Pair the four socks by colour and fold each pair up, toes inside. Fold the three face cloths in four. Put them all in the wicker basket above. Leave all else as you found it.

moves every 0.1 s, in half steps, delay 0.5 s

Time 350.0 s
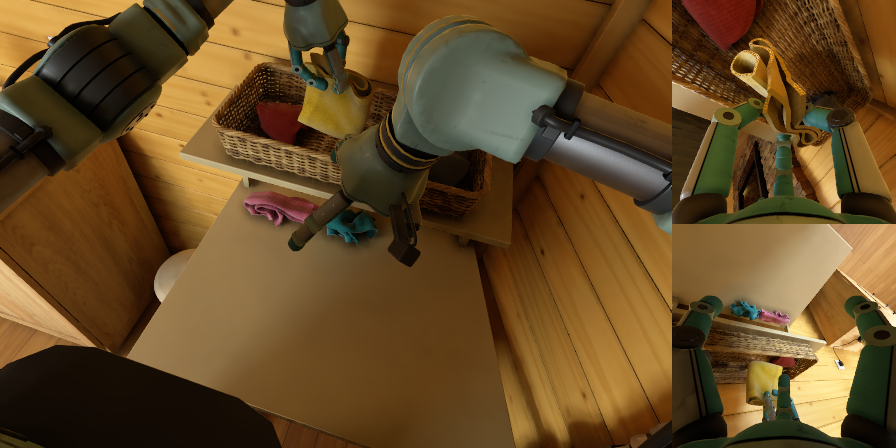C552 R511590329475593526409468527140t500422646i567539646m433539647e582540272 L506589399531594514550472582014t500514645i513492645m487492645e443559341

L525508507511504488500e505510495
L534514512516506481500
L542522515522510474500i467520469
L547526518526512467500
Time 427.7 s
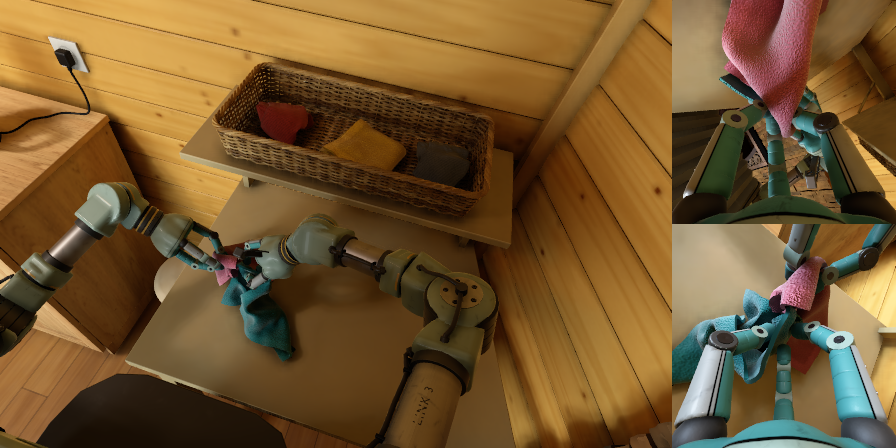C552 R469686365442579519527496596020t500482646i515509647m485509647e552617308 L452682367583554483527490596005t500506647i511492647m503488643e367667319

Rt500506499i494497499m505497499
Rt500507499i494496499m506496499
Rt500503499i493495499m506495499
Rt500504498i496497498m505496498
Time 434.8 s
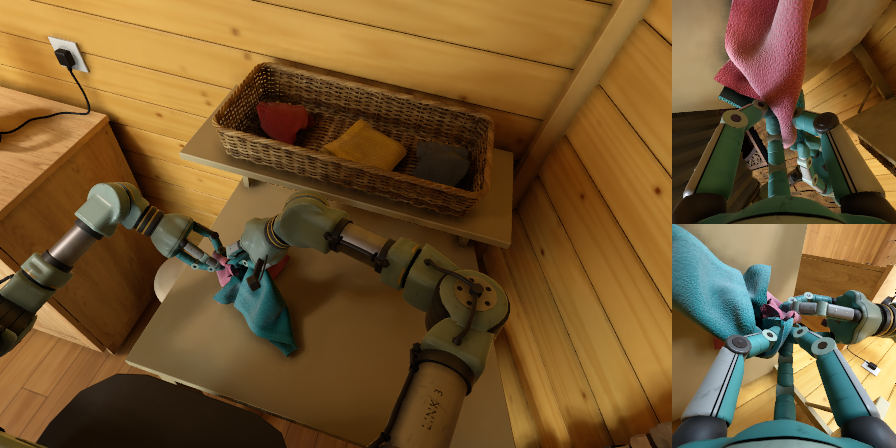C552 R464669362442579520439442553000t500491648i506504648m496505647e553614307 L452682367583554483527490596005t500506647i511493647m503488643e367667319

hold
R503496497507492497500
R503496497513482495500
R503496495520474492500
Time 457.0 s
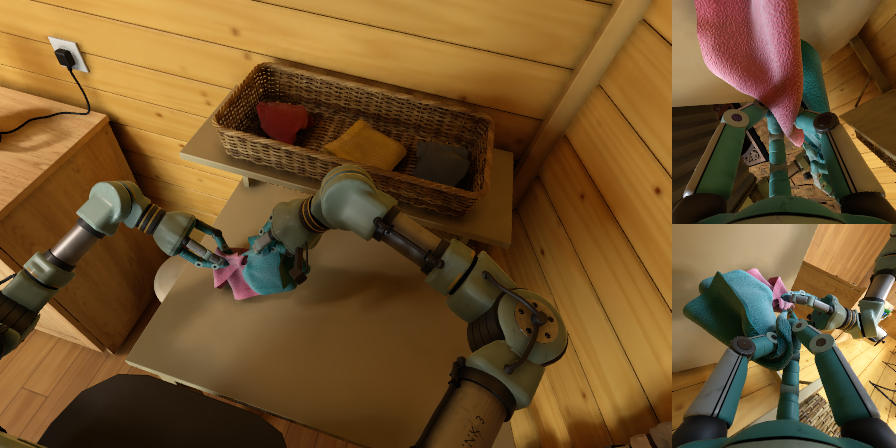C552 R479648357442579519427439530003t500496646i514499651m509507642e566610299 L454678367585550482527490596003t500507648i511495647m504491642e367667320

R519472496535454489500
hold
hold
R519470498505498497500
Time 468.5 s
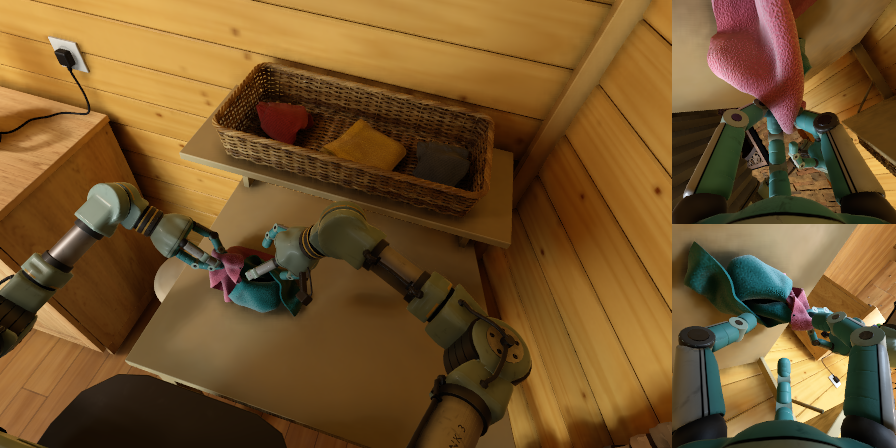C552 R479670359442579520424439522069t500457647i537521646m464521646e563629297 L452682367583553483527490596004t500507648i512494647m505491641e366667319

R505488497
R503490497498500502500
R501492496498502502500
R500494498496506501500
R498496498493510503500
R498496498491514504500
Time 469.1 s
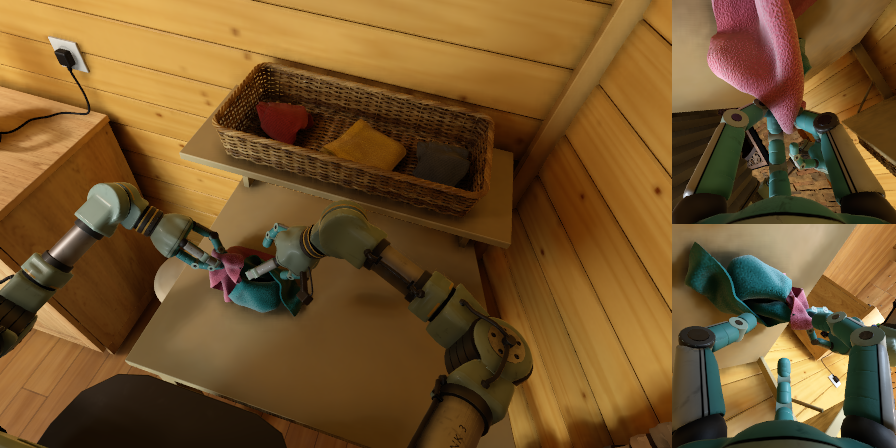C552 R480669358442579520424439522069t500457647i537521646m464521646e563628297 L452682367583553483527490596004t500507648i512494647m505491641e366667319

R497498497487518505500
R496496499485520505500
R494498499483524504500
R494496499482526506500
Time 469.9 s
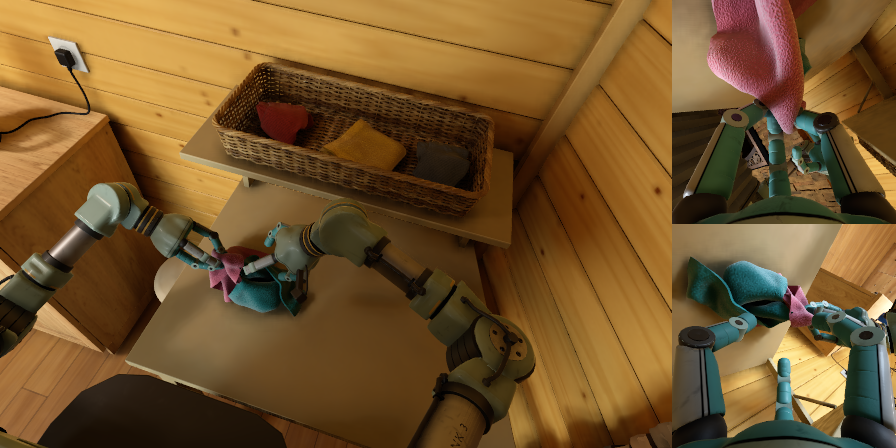C552 R479668358442579519429439536069t500457647i537521646m464521646e563627298 L452682367583553483527490596004t500507648i512494647m505491641e366667319

R492496500474536509500
R492496500474538509500
R492498500474538509500
R492498498474536509500
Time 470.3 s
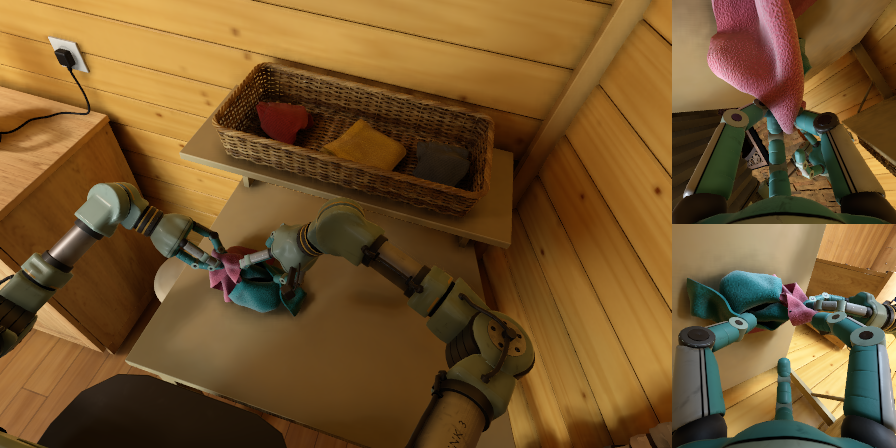C552 R478668359442579519439442554069t500457647i537521646m464521646e563626298 L452682367583553483527490596004t500507648i512494647m505491641e366667319

R492498498474536509500
R492496498473536511500
R490496498474536509500
R492496498476534509500
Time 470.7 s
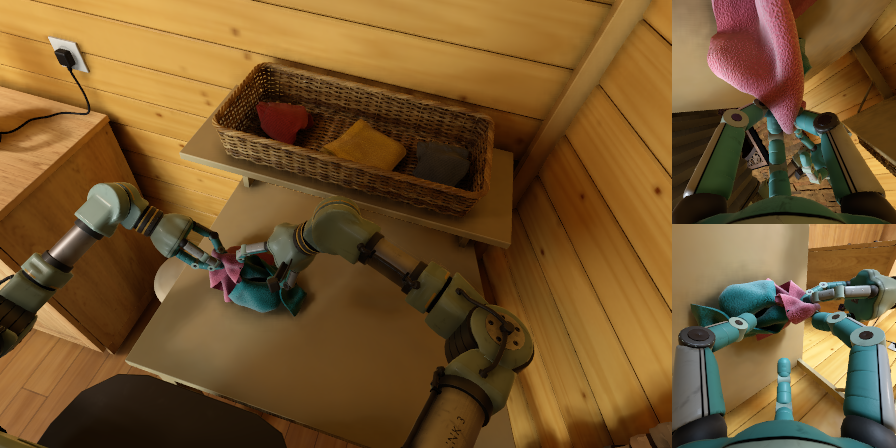C552 R476668359442579519455449574069t500457647i537521646m464521646e562624299 L452682367583553483527490596004t500507648i512494647m505491641e366667319

R492496498476534509500
R492496500477532509500
R492498498478530508500
R492498498480528506500
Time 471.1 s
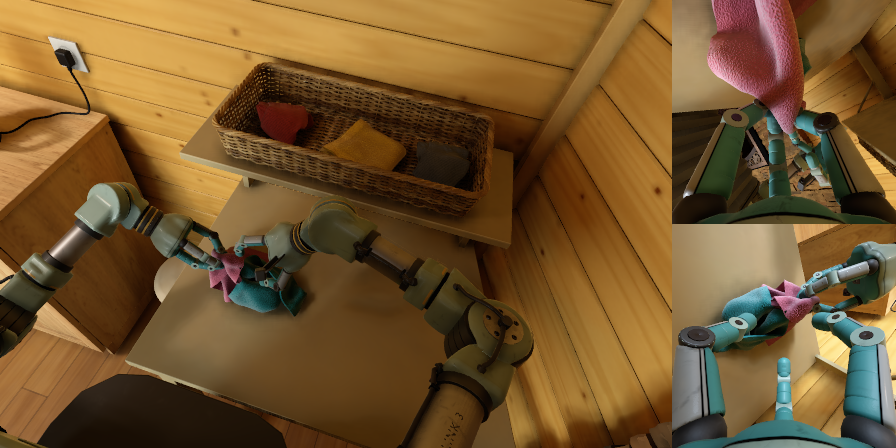C552 R475668359442579519475460588069t500457647i537521646m464521646e561622300 L452682367583553483527490596004t500507648i512494647m505491641e366667319

R494498499482524506500
R496496499485522505500
R498498498487518505500
R498498498489516504500
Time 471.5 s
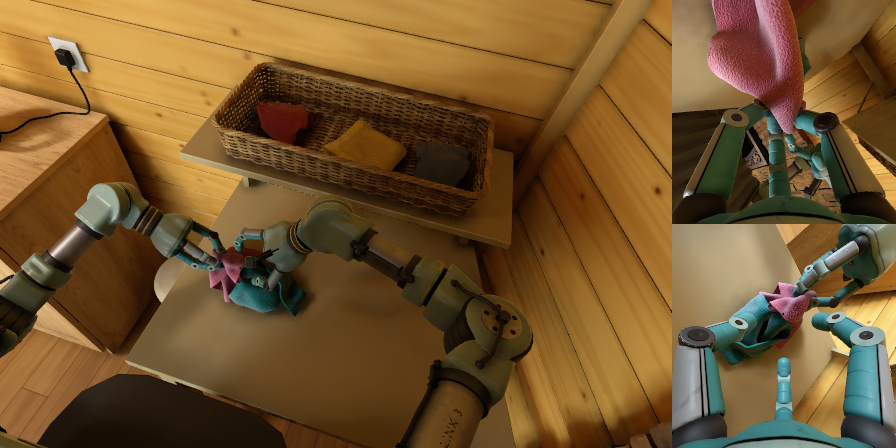C552 R473668360442579519494472596069t500457647i537521646m464521646e561620301 L452682367583553483527490596004t500507648i512494647m505491641e366667319

R498498498491512502500
R498496498
R498496498498504502500
hold
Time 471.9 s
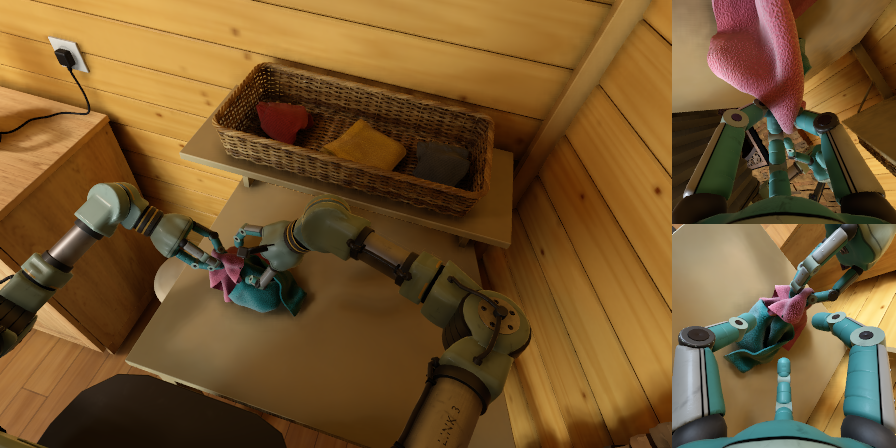C552 R472668360442579519509482598069t500457647i537521646m464521646e560619302 L452682367583553483527490596004t500507648i512494647m505491641e366667319

hold
hold
R507496495502498500500
R512496492502496498500
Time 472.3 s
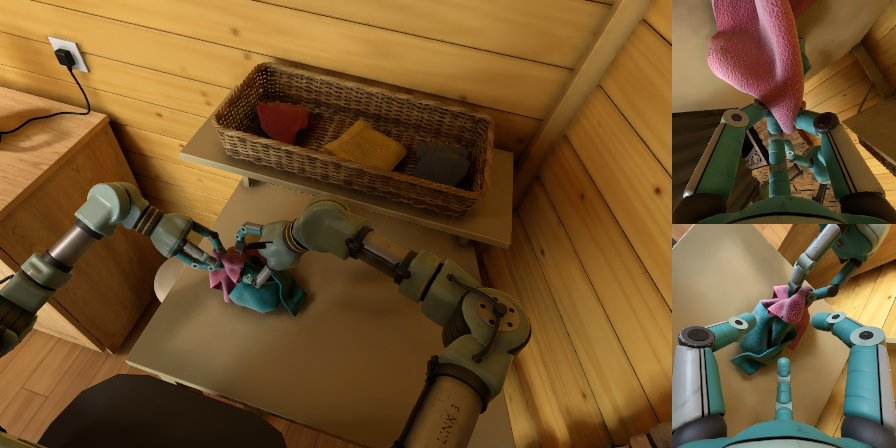C552 R472668360442579519515487598069t500457647i537521646m464521646e560618303 L452682367583553483527490596004t500507648i512494647m505491641e366667319

R523494487505494497500
R532492482507490497500
R542490478511488498500
R546490475511484496500
R551492472513482495500
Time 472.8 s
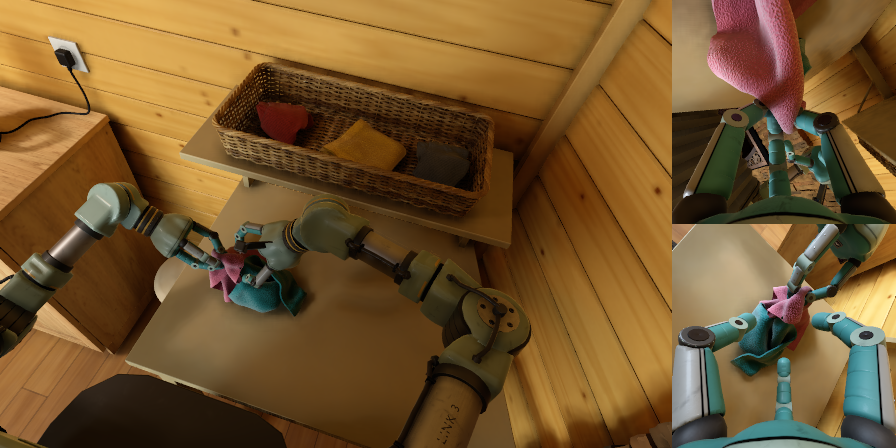C552 R472668360442579519516487598069t500457647i537521646m464521646e560618302 L452682367583553483527490596004t500507648i512494647m505491641e366667319

R553490471513480495500 L503494497
R551490470515480495500 L503488497
R549490472515478495500 L503480495502500502500
R542494474515478495500 L504470493
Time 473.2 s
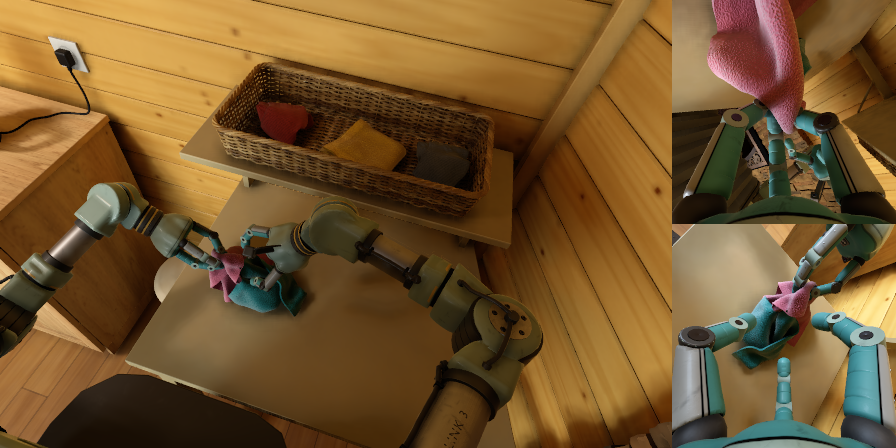C552 R476667358442579519511484598069t500457647i537521646m464521646e564618300 L452682367583553483527490596004t500507648i512494647m505491641e366667319

R535496479515478495500 L504462491501500504500
R525498481518480494500 L504452489501500504500
R518498481518480492500 L504444489501500506500
R516500483520478492500 L507436487503500507500
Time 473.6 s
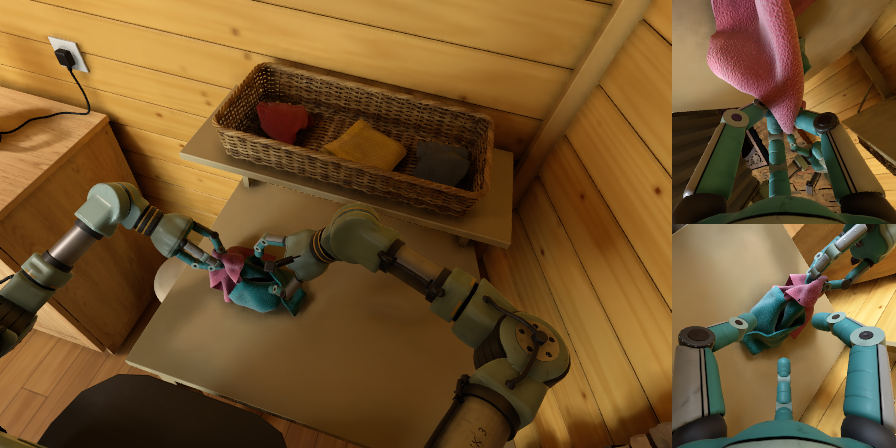C552 R485666354442579520500476597069t500457647i537521646m464521646e570618293 L452681367583553483527490596004t500507648i512494647m505491641e367667320

R514502485523476491500 L509430486503500507500
R514506485526474491500 L509426486503500507500
R512508484529472490500 L509422486501500506500
R512510484529470488500 L510418484500500508500
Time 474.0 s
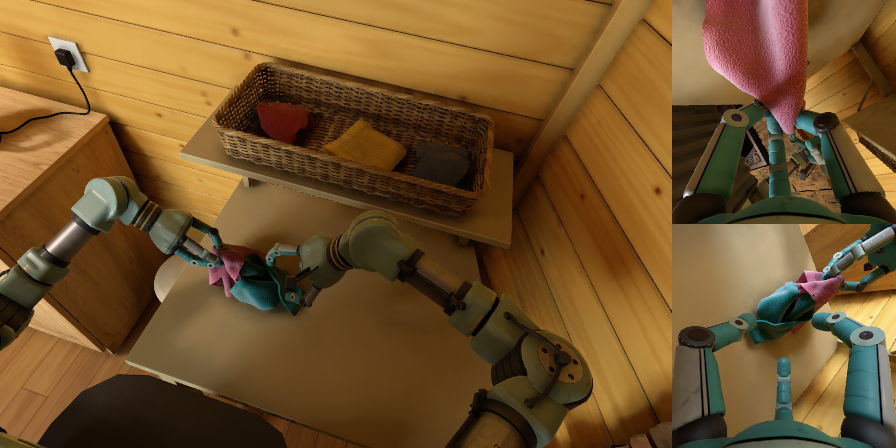C552 R491665351442579519489469594069t500457647i537521646m464521646e575619288 L453677366582555483527490596004t500507648i512494647m505491641e365664321

R512510484531468488500 L510414482502502509500
R512512484531468488500 L510412482502502509500
R512514484531468488500 L510412482502500509500e510444537
R510514484531468488500 L510412482502500509500
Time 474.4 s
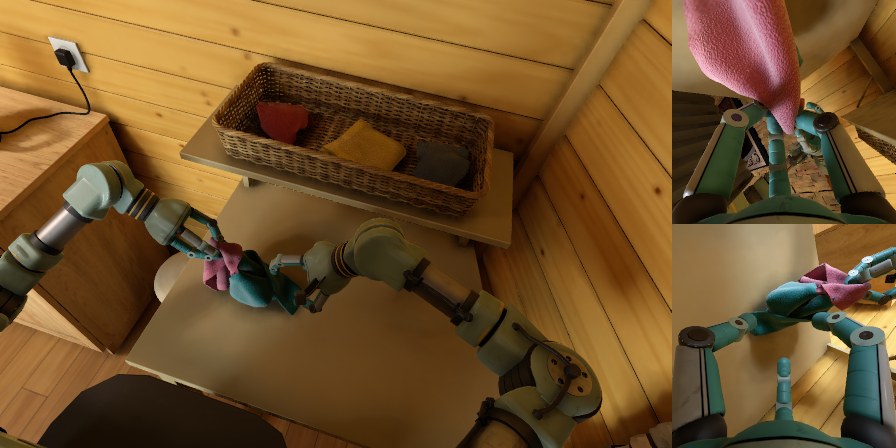C552 R494666348443579522474457586069t500457647i537521646m464521646e577621285 L454666364580558484527490596004t500507648i512494647m505491641e364658325

R509514486531468488500 L510414484502500509500
R507514485531470488500 L510416484
R507514487529470488500 L508420483501500506500
R507514487529472490500 L508424483501500506500
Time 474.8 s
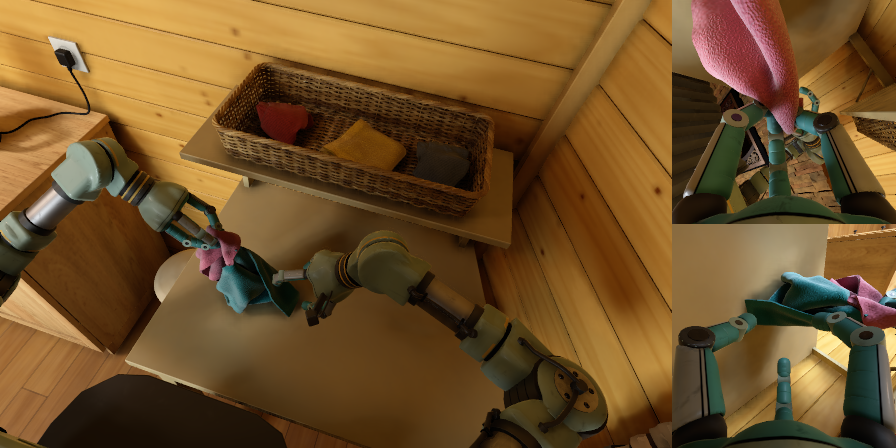C552 R496668346444579526456445571069t500457647i537521646m464521646e579624281 L455653362577562484528490596004t500507648i512494647m505491641e363649331

R506512489527474489500 L507428485503500507500
R506510489524476491500 L507434487503500507500
R504508491522478492500 L507440487501500506500
R504508491518482494500 L506450489501500506500
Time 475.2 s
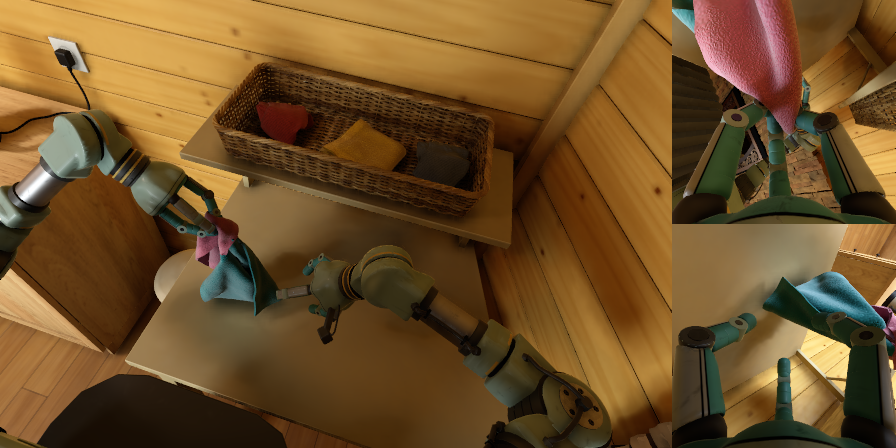C552 R497671344444578530441438551069t500457647i537521646m464521646e581627278 L457639360574566485528491596004t500507648i512494647m505491641e365639337

R502508492516484493500 L504458489
R501504494 L504468493
R501502496507492497500 L501476494
R501500496504496499500
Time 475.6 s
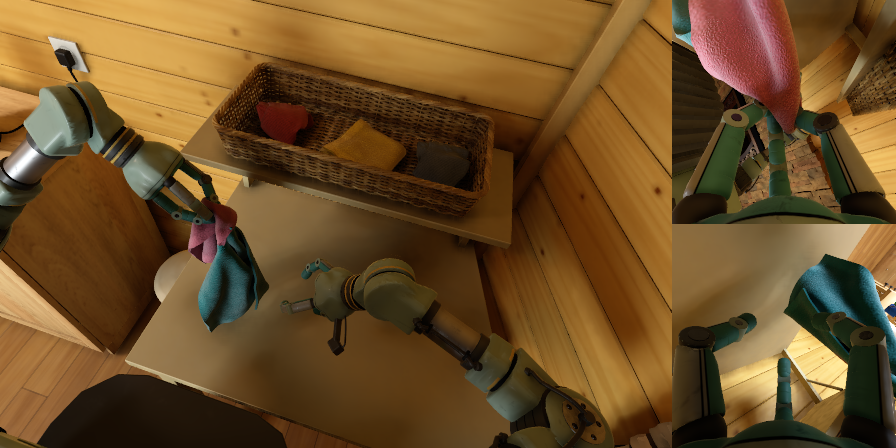C552 R498673342444576533431435531069t500457647i537521646m464521646e582631274 L458627358571569486528491596004t500507648i512494647m505491641e366629341

hold
R498498498
hold
hold
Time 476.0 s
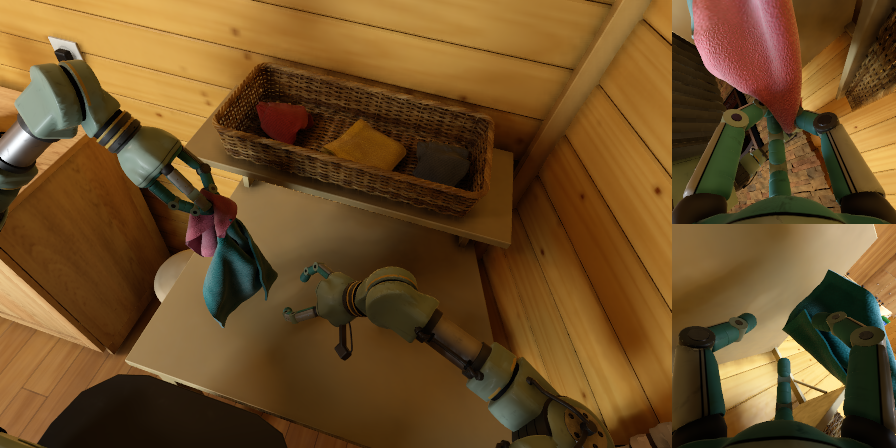C552 R499675341444575535426436518069t500457647i537521646m464521646e583632272 L459620356569571486528491596004t500507648i512494647m505491641e367622343

hold
hold
hold
R498496500
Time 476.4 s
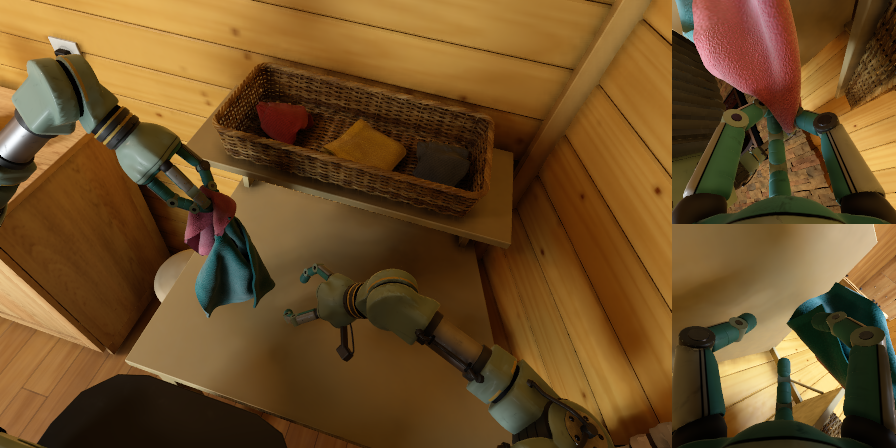C552 R499675341443575535425436516069t500457647i537521646m464521646e583633271 L459619356569571486528491596004t500507648i512494647m505491641e368621344

hold
hold
R498498498
hold
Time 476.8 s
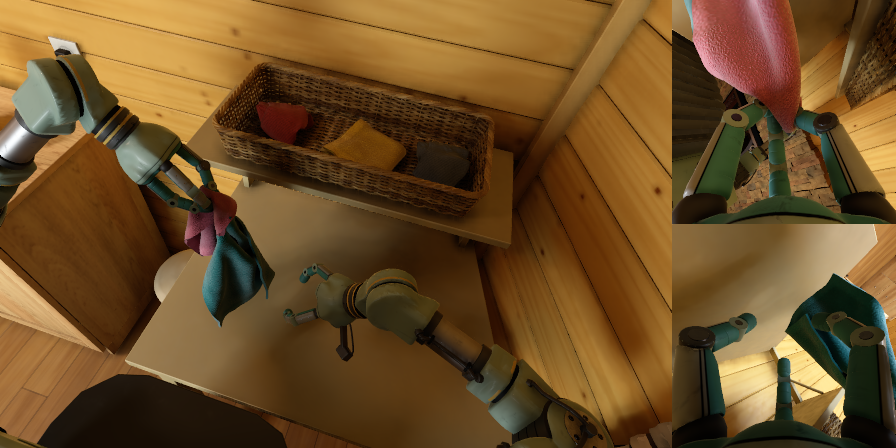C552 R499675341443575535425436516069t500457647i537521646m464521646e583633271 L459619356569571486528491596004t500507648i512494647m505491641e368621344

hold
hold
hold
hold
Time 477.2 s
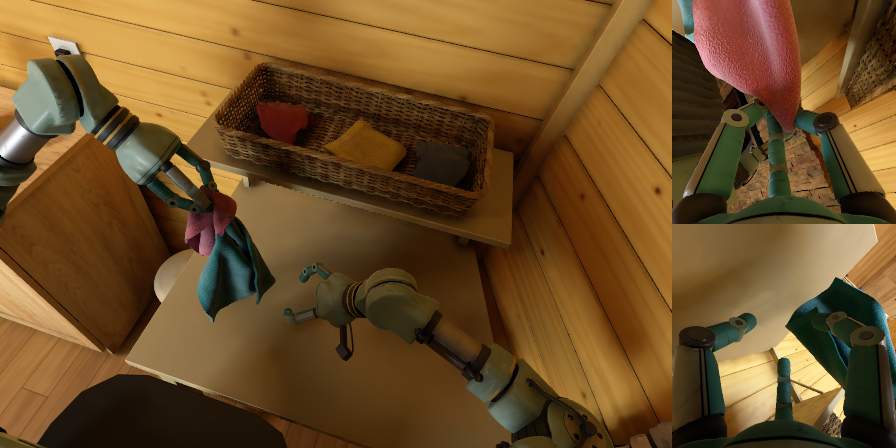C552 R499675341443575535425436516069t500457647i537521646m464521646e583633272 L459619356569571486528491596004t500507648i512494647m505491641e368621344

hold
hold
hold
hold
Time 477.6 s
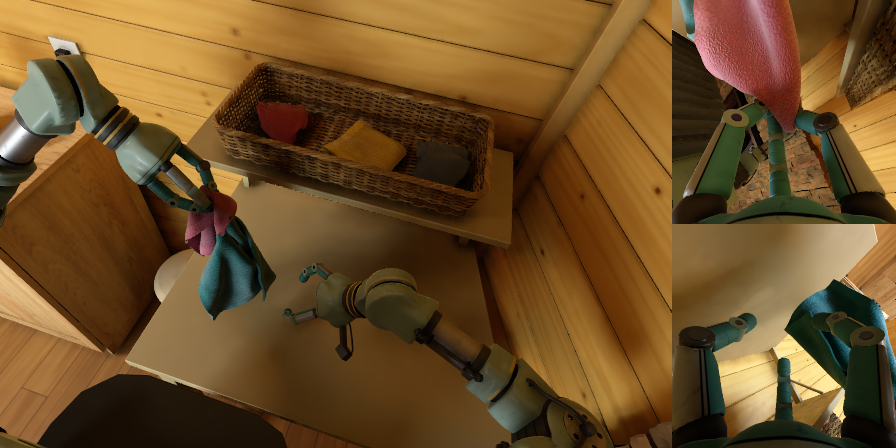C552 R499675341443575535425436516069t500457647i537521646m464521646e583633272 L459619356569571486528491596004t500507648i512494647m505491641e368621344

hold
hold
R500494498502498498500t500495500i504503500m495503500
R498490498504494499500
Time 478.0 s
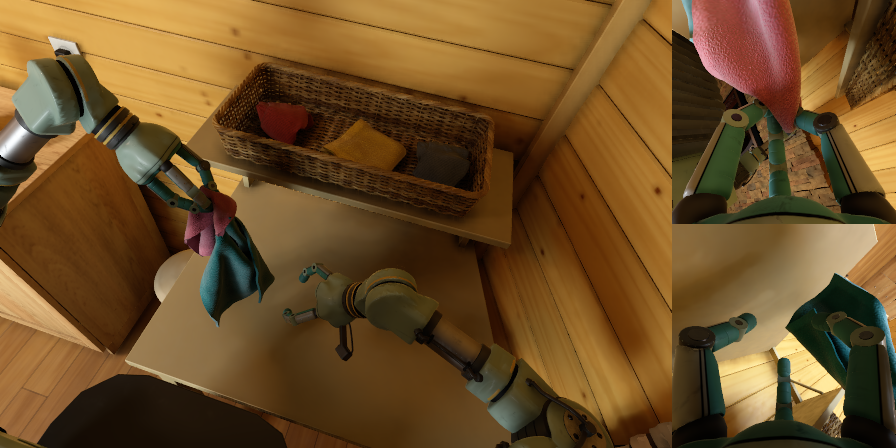C552 R499675341443575535425436516069t500457647i537521646m464521646e583633272 L459619356569571486528491596004t500507648i512494647m505491641e368621344

R498482500509490498500
R496474499515484497500t500498500
R494466499519478496500
R494460499524474495500
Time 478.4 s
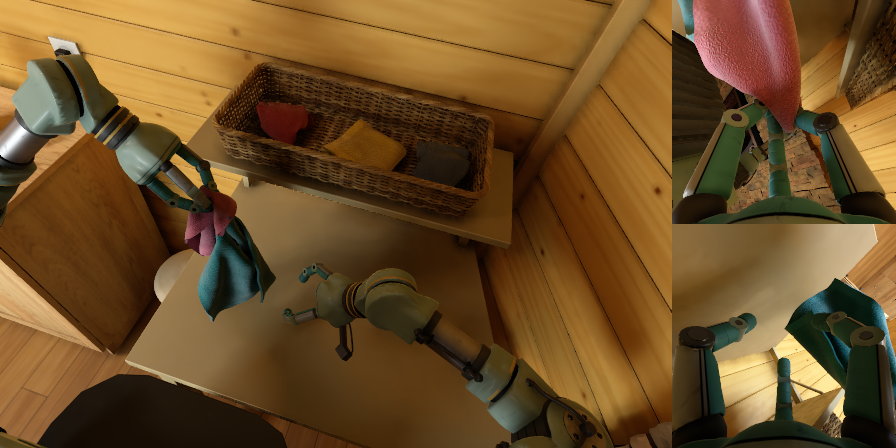C552 R499675341443575535425436516069t500457647i537521646m464521646e583633272 L459619356569571486528491596004t500507648i512494647m505491641e368621344

R492456498526470495500
R492452500528468494500
R492450500530466494500
R492448500530466494500
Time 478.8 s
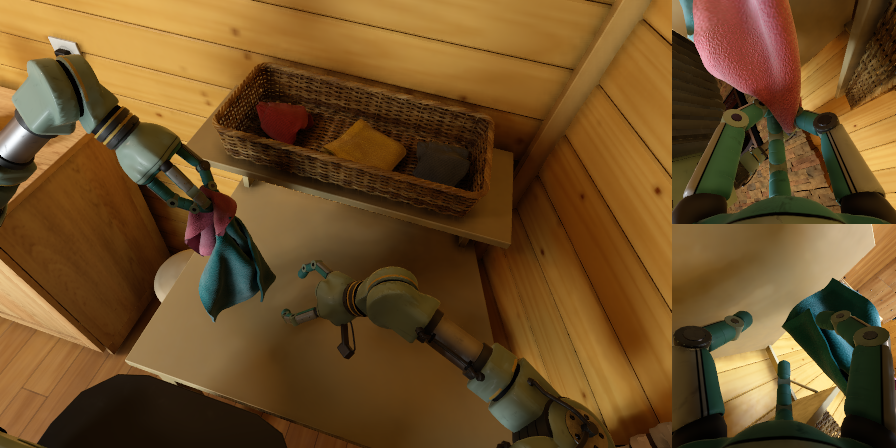C552 R499673342442574535424436509079t500453647i541524646m459524646e583632272 L459619356569571486528491596004t500507648i512494647m505491641e368621344

R492448500530466494500
R492450500530466494500
R492454500528468494500
R491456502528472494500
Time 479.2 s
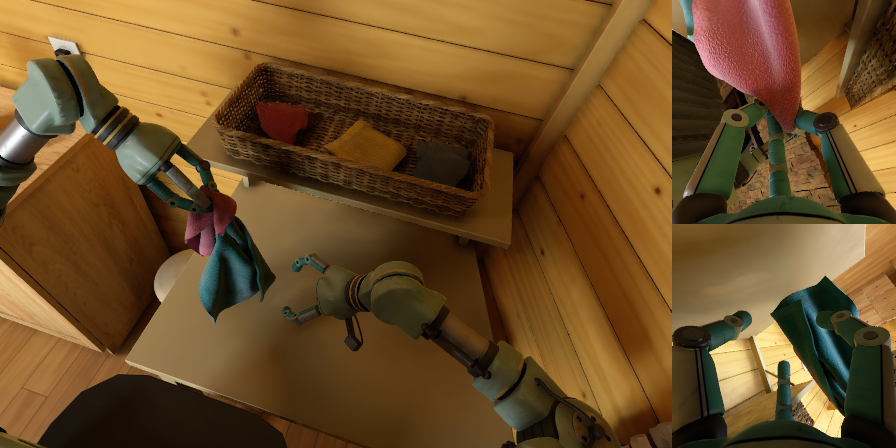C552 R498666342439570536422438488079t500452647i541524646m459524646e584631271 L459619356569571486528491596004t500507648i512494647m505491641e368621344

R489458502526476493500
R487458501528476494500
R485458501528476494500
R485456501530476494500
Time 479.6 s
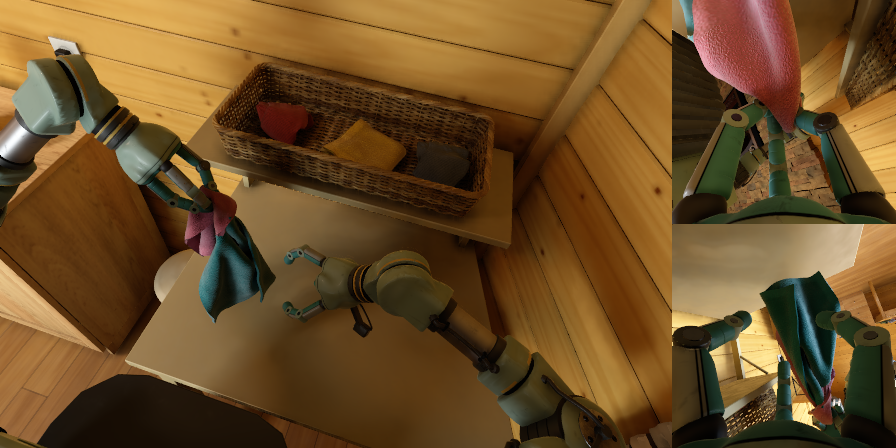C552 R496658342434567535425445463079t500452647i541524646m459524646e584629272 L459619356569571486528491596004t500507648i512494647m505491641e368621344

R485456503532476495500
R485456503532476495500
R485456503532476495500
R485456503530476492500
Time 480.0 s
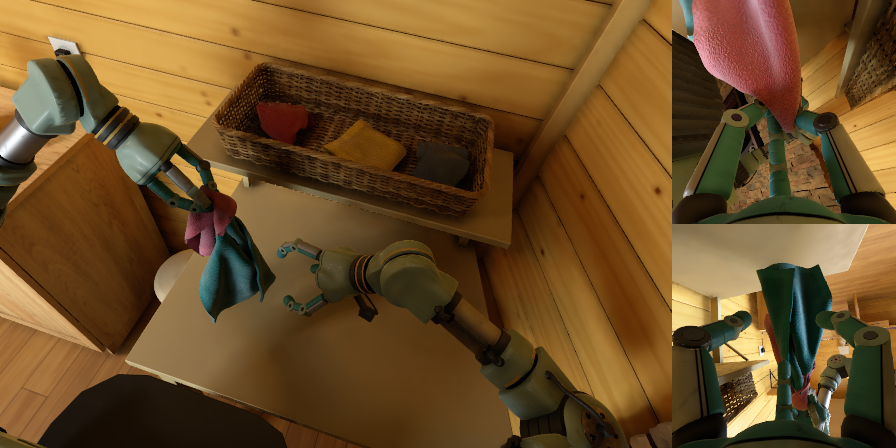C552 R495651343431564535430455444079t500452647i541524646m459524646e584627273 L459619356569571486528491596004t500507648i512494647m505491641e368621344

R483456504528478494500
R483460504528478494500
R485462503526480495500
R487466503524482495500
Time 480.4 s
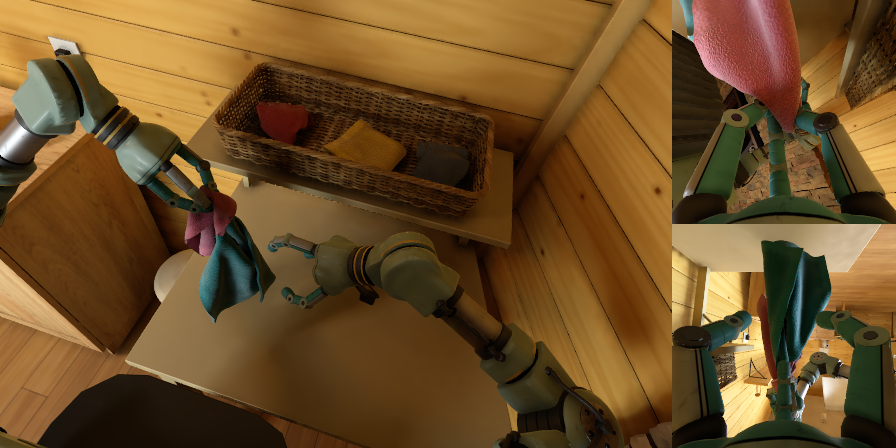C552 R492644344428560536438469428079t500452647i541524646m459524646e583627275 L459619356569571486528491596004t500507648i512494647m505491641e368621344

R489470502519484496500
R489476502517488498500
R494482501513490497500
R494488499509494498500
